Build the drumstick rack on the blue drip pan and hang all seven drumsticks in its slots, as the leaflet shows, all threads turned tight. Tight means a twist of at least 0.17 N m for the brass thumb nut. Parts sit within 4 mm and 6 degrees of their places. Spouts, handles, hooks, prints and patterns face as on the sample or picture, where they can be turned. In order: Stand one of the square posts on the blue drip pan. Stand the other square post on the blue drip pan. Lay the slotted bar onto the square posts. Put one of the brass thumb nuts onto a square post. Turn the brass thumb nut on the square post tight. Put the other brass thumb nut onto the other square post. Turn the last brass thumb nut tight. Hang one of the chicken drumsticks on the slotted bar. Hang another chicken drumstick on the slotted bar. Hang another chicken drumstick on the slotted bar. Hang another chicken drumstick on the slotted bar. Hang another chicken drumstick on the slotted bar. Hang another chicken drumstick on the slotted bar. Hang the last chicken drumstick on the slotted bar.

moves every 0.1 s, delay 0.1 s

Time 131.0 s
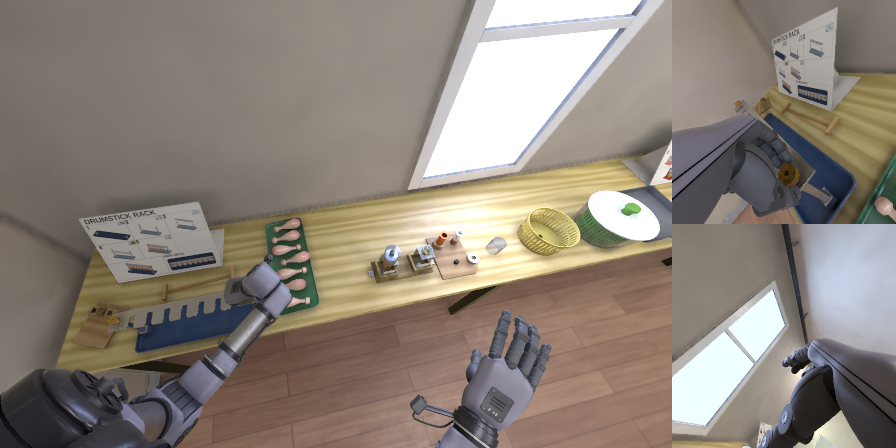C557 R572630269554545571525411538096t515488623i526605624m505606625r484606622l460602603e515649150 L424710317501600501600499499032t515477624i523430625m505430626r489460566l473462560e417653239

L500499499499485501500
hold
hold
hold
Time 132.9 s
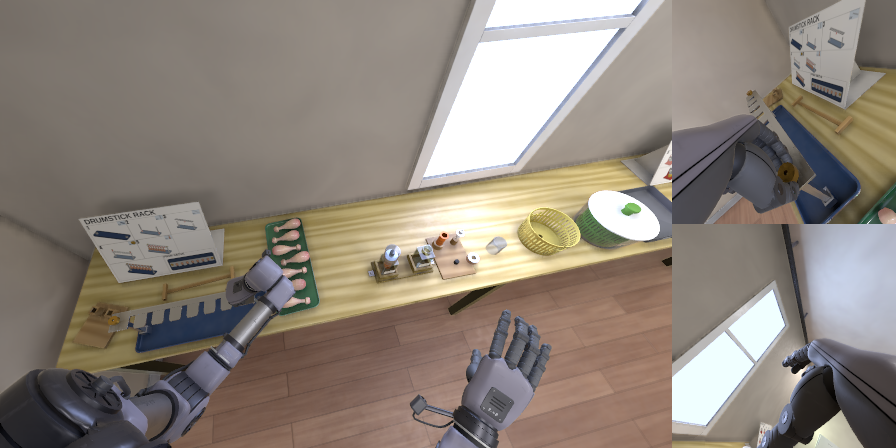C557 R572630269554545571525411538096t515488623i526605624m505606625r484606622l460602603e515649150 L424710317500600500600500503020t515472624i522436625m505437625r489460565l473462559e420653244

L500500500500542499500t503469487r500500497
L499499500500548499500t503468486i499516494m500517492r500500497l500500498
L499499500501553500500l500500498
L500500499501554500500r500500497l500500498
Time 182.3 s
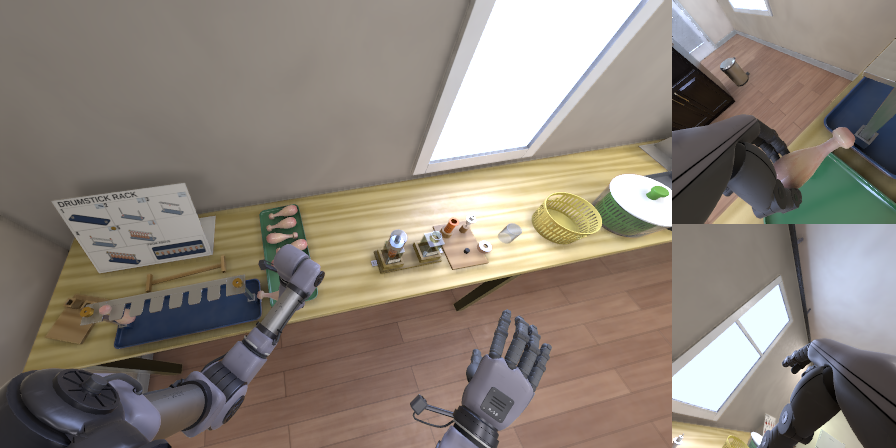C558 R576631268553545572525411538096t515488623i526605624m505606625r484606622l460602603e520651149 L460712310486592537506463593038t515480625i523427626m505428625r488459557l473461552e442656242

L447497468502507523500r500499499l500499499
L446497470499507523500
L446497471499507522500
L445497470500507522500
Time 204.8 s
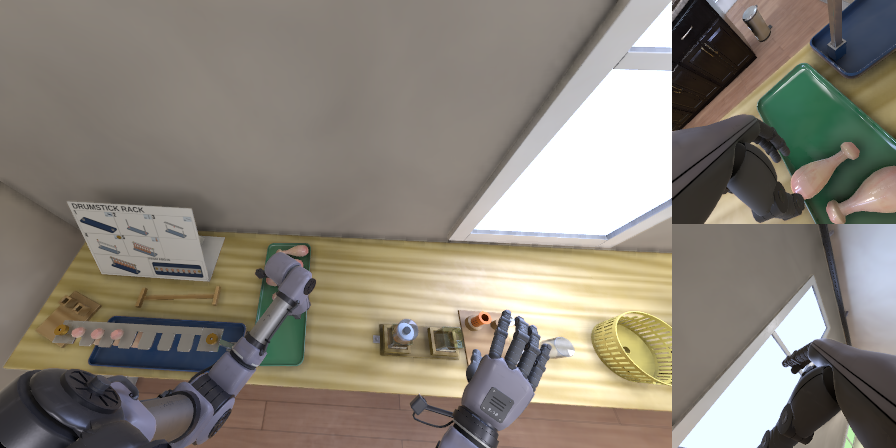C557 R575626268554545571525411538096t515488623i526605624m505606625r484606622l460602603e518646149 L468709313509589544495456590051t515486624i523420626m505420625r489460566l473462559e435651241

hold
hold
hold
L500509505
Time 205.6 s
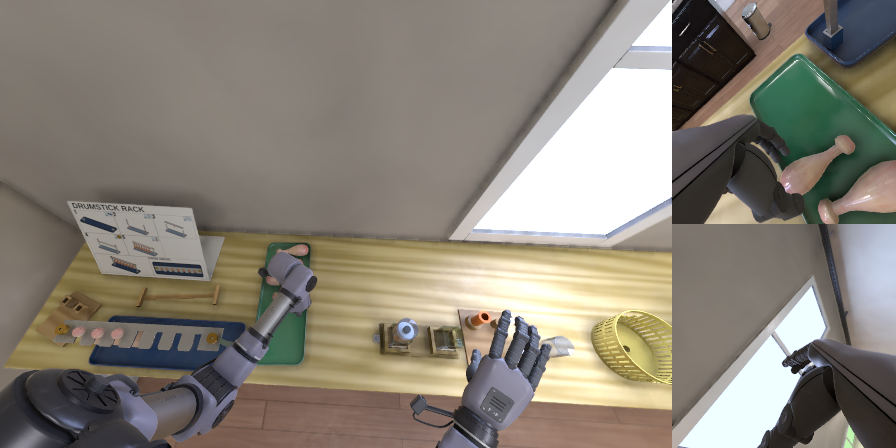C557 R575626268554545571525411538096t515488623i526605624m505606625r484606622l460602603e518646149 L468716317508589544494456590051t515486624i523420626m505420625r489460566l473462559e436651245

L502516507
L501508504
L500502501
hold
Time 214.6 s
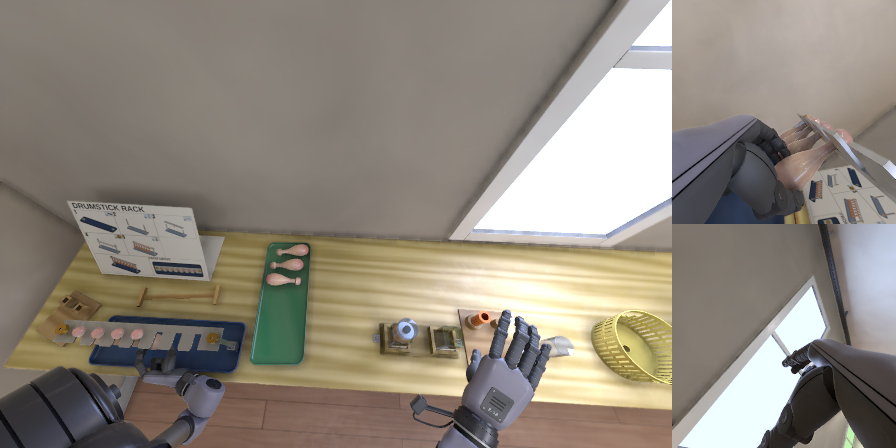C557 R575626268554545571525411538096t515488623i526605624m505606625r484606622l460602603e518646149 L367705277455500589589507545045t516484625i523424626m505425625r488457556l472459551e404640213

Lt499501500r500502508l501503506
L501500498l501502506
L506500488r500501504
L512500476501499499500l500500503
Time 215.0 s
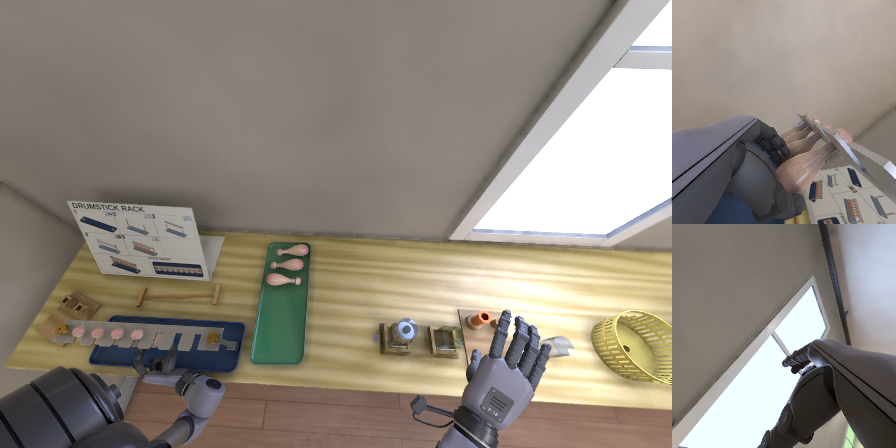C557 R575626268554545571525411538096t515488623i526605624m505606625r484606622l460602603e518646149 L367705276455500589589507545051t516487625i523421626m505421625r489460563l473463557e404640213

L518500470506492495500r500500502
L521499471512483490500
L523500476515476487500
L521501481515474487500
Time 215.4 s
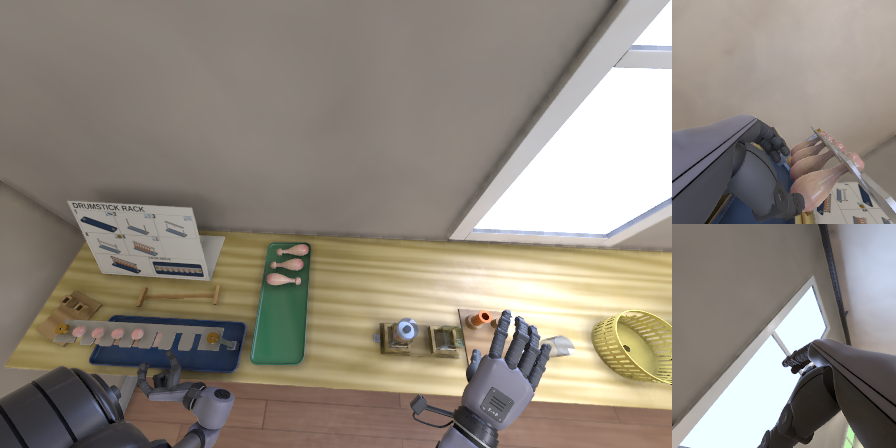C557 R575626268554545571525411538096t515488623i526605624m505606625r484606622l460602603e518646149 L373705264444496583583495556051t516486625i523421626m505421625r489460566l473463560e409640206

L521503483515472486500
L522505483514471485500
L525507485512471485500
L527508486511471485500
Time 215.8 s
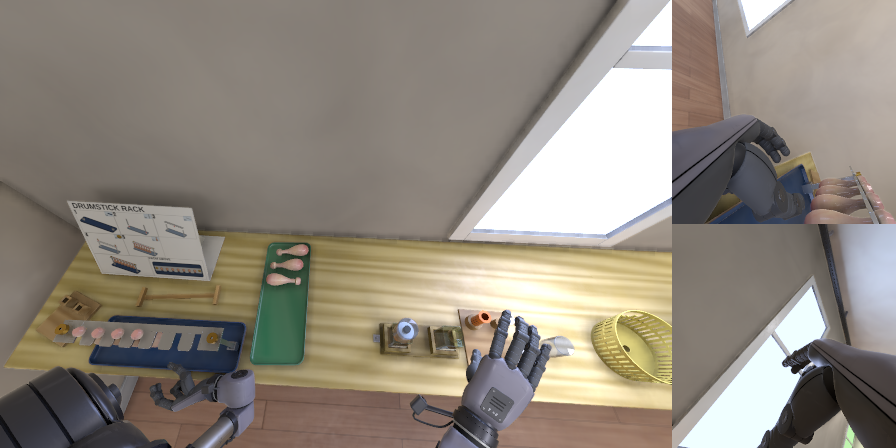C557 R575626268554545571525411538096t515488623i526605624m505606625r484606622l460602603e518646149 L382706255414497551549465580051t516486625i523420626m505421625r489460566l473463560e417642206

L531508487511472483500
L533508488512473482500
L536507491512474481500
L539505495513474480500
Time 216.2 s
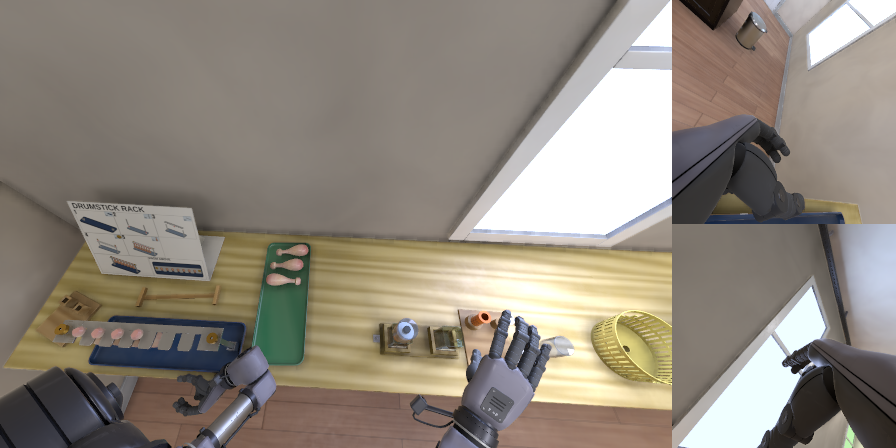C557 R575626268554545571525411538096t515488623i526605624m505606625r484606622l460602603e518646149 L395710247402515513502445583051t516486625i523420626m505421625r489460566l473463560e421644207

L542502501516475481500
L543499508518475483500
L539496517521475488500
L534494527524475493500
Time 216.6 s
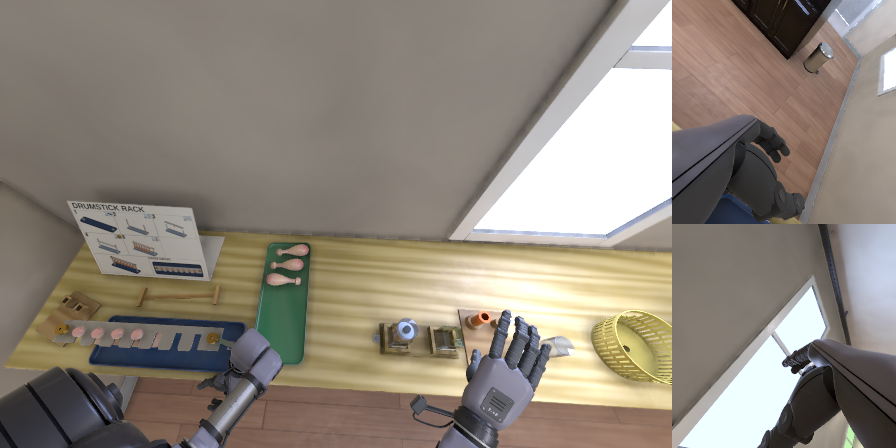C557 R575626268554545571525411538096t515488623i526605624m505606625r484606622l460602603e518646149 L413712246411543484457434561051t516486625i523420626m505421625r489460566l473463560e420643206

L529495535525475498500
L525496539525475501500
L521497541525476501500
L517498543525476501500
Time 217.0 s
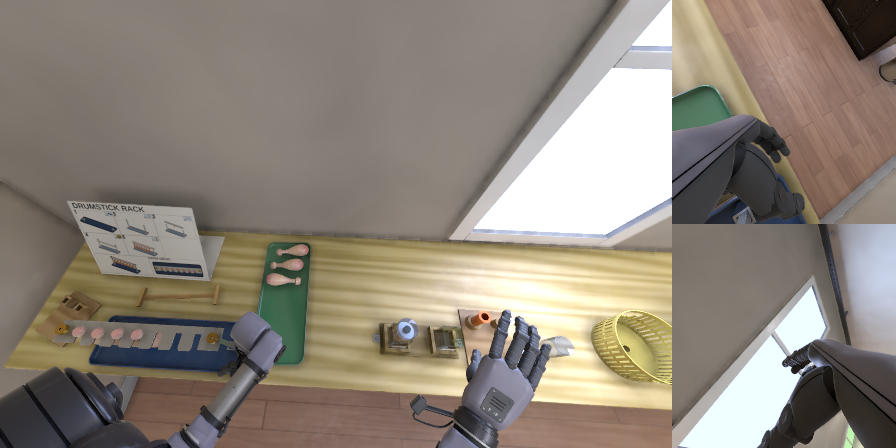C557 R575626268554545571525411538096t515488623i526605624m505606625r484606622l460602603e518646149 L427711259422556471439422514051t516486625i523420626m505421625r489460566l473463560e420644209

L515500544524476500500
L514501546524475499500
L512501546524475498500
L510501549525475496500
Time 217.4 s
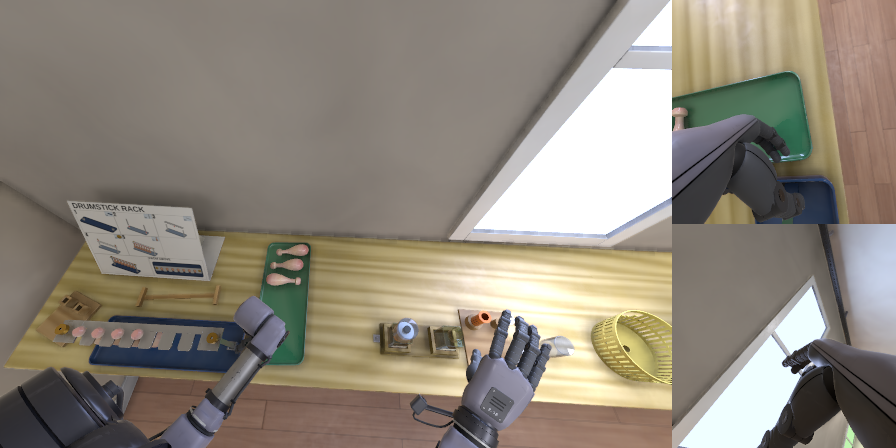C557 R575626268554545571525411538096t515488623i526605624m505606625r484606622l460602603e518646149 L435711278434568467443427463051t516486625i523420626m505421625r489460566l473463560e420647216

L508500551525476494500
L506499552524477493500
L506499553523477491500
L506498554523477489500
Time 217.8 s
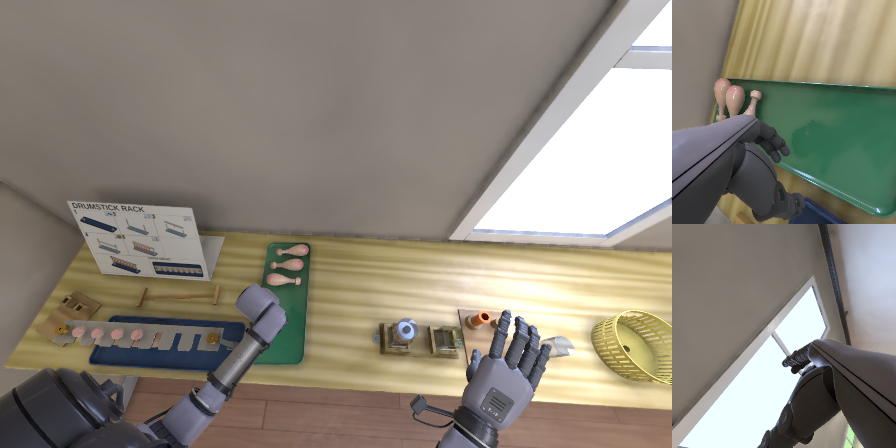C557 R575626268554545571525411538096t515488623i526605624m505606625r484606622l460602603e518646149 L440711301453584473461452421051t516486625i523420626m505421625r489460566l473463560e418648224

L505496551522479487500
L505496548520481486500
L503497538515485488500
L503497529511490490500
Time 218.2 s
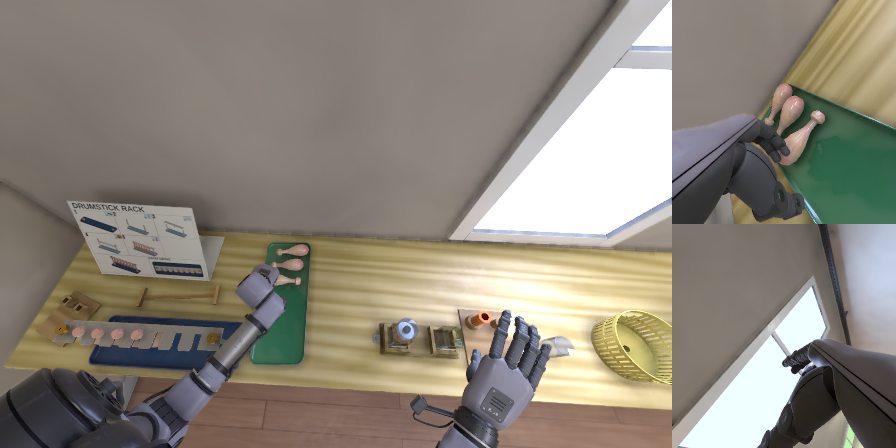C557 R575626268554545571525411538096t515488623i526605624m505606625r484606622l460602603e518646149 L444710324477597490484486402051t516486625i523420626m505421625r489460566l473463560e416648233

L501498518508494493500
L500499511505496496500
L500500505
hold
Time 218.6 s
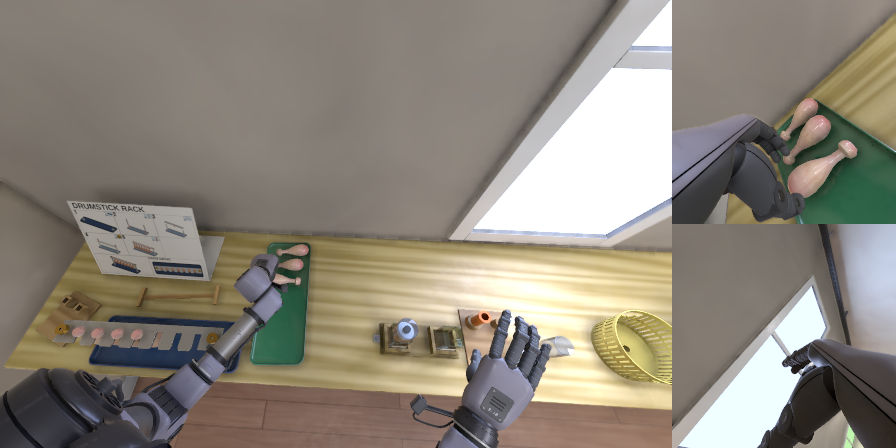C557 R575626268554545571525411538096t515488623i526605624m505606625r484606622l460602603e518646149 L445709333489599500495499400051t516486625i523420626m505421625r489460566l473463560e415648236

hold
hold
L499510500
L498519501501501499500
L498522501
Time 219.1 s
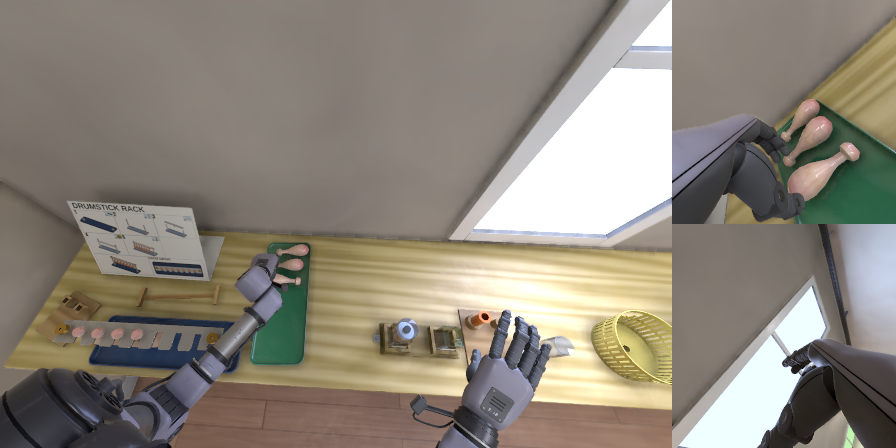C557 R575626268554545571525411538096t515488623i526605624m505606625r484606622l460602603e518646149 L445712334489599500495500400051t516486625i523420626m505421625r489460566l473463560e415648237

L498521500
L498519500
L498516500
L499510500
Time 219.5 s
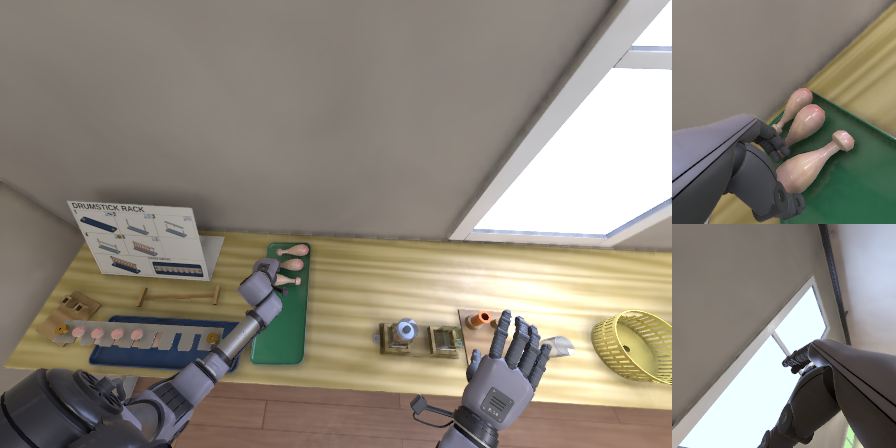C557 R575626268554545571525411538096t515488623i526605624m505606625r484606622l460602603e518646149 L444720334490599501494500400051t516486625i523420626m505421625r489460566l473463560e417649238

hold
hold
hold
Lt499496500i500504500m500503500
Lt499495500i500505500m500505500
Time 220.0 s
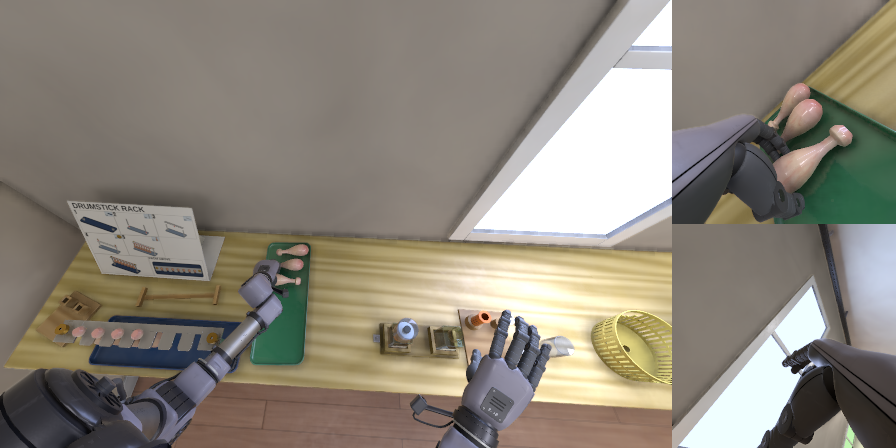C557 R575626268554545571525411538096t515488623i526605624m505606625r484606622l460602603e518646149 L444723334490599501494501400051t516486625i523421626m505421625r489460566l473463560e418649238

Lt500495500i500505500m500505500
Lt500495500i499506500m500505500
Lt500496500i499506500m500505500
Lt500501500i500501500m500505500
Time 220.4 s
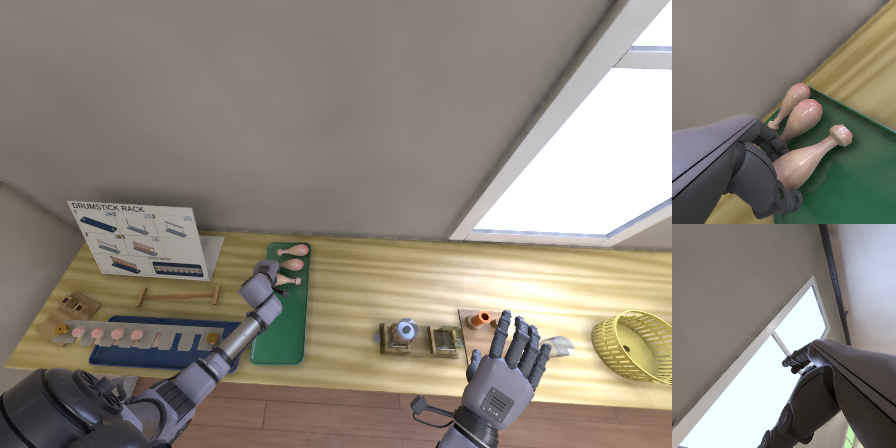C557 R575626268554545571525411538096t515488623i526605624m505606625r484606622l460602603e518646149 L444723334490599501494501400041t515482625i523426626m505426625r489460566l473463560e417649238

Lt500496499i500502499m500501499
Lt501491498i500503499m500501499r500500498l500500498
Lt501486498i500506499m500503499r500500497
Lm500505499l500500497
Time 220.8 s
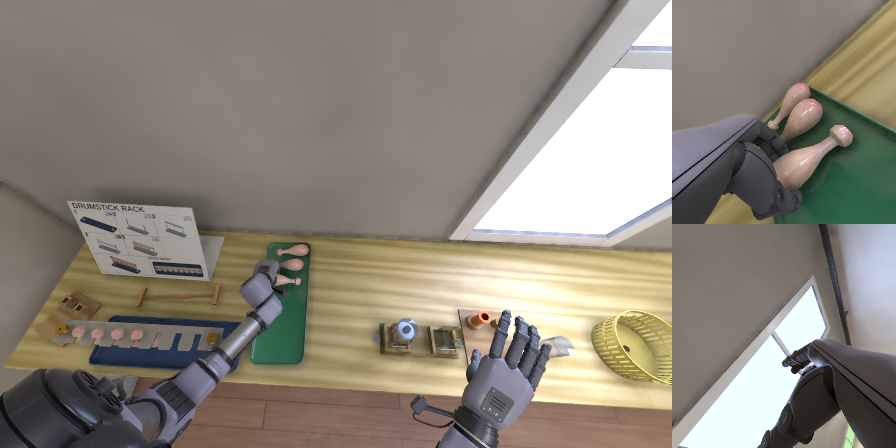C557 R575626268554545571525411538096t515488623i526605624m505606625r484606622l460602603e518646149 L444723334490599501494501400039t515481624i523427625m505427625r489460565l473462559e417649238

Li499507499r500500497
Lm500506498r500500497l500500498
L500493501l500500498
L500480501r500500497l500500498
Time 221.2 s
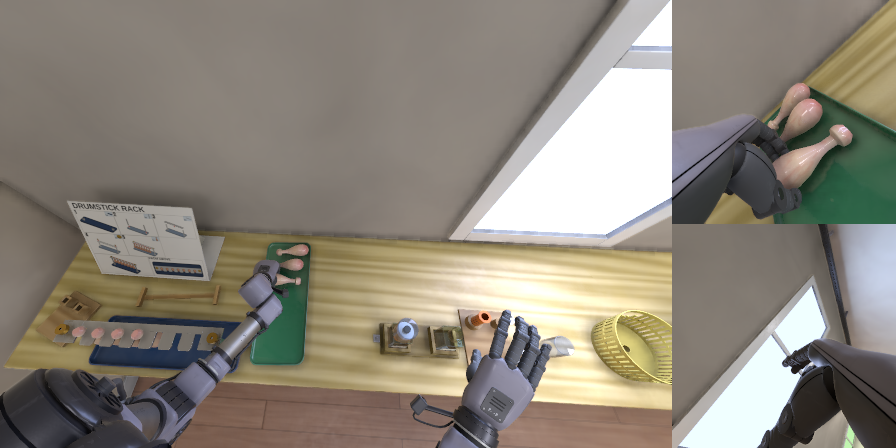C557 R575626268554545571525411538096t515488623i526605624m505606625r484606622l460602603e518646149 L444722334490599501494500400038t515480624i523427626m505428625r489460561l473463556e417649238

L499471492498504503500
L498467477496512507500m500504499r500499497l500499498
L497474461494520510500
L496489451492525513500
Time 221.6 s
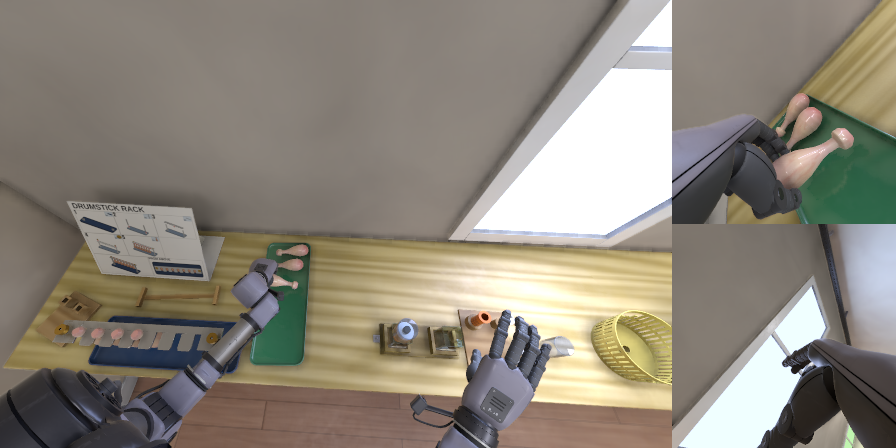C557 R575626268554545571525411538096t515488623i526605624m505606625r484606622l460602603e518646149 L443710328483599500482496402038t515480624i523427626m505428625r488459558l473462554e413648234

L496498444491529514500r500499498l500499498
L495500442490530512500
L494500440489530511500
L493500438489531510500
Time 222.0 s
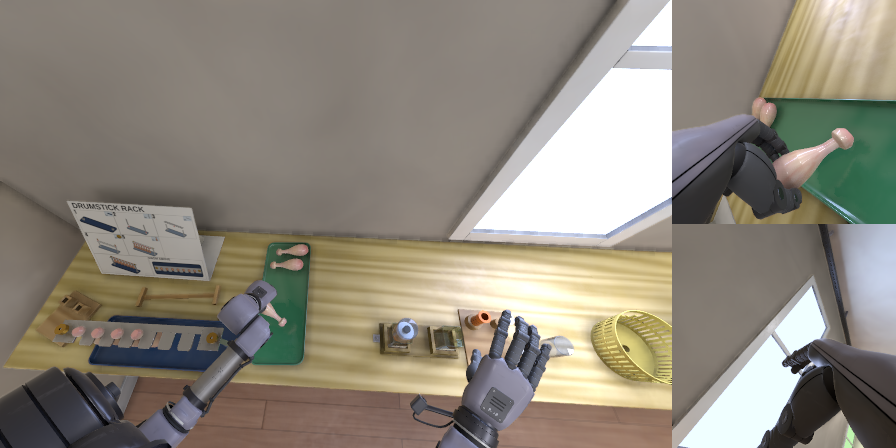C557 R575626268554545571525411538096t515488623i526605624m505606625r484606622l460602603e518646149 L440708303463593499446477419038t515480624i523427626m505428625r488458556l472461552e409644217

L493501438489531509500r500499500l500499499
L490501439489530509500
L485502441488531509500
L480503446489531509500
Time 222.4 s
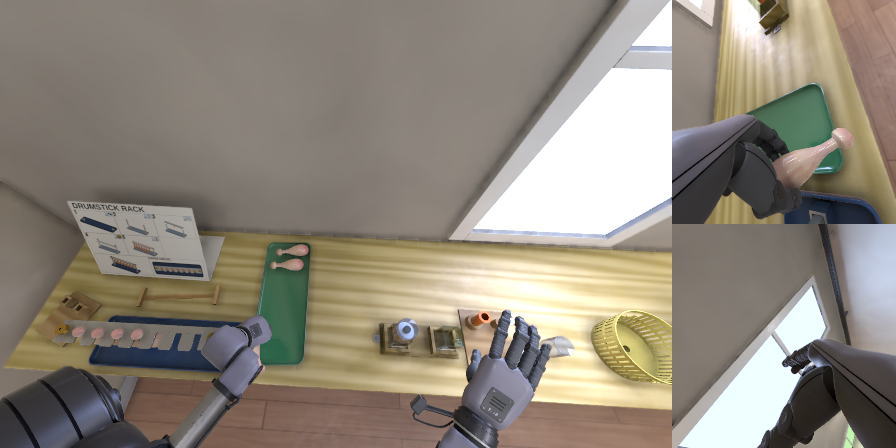C557 R575626268554545571525411538096t515488623i526605624m505606625r484606622l460602603e518646149 L436708277450587505421457456038t515480624i523427626m505428625r488457556l472460551e409636198

L475504454490530510500
L471505461490529512500
L466505469490529515500
L463505479491527518500
